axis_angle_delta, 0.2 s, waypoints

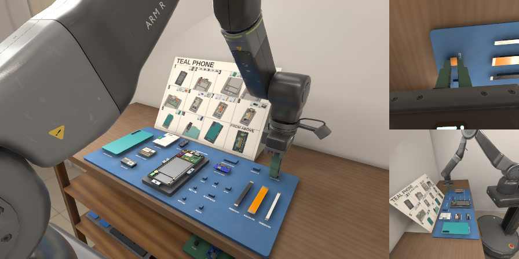R 586 -182 27, 0 0 -100, -100 10 0, 11. Camera 44 -223 384, 80 43 -43, 48 -88 1

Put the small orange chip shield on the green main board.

position: 0.0 0.0 -0.1; rotation: -0.10 -0.93 -0.35 0.1; gripper: 0.8
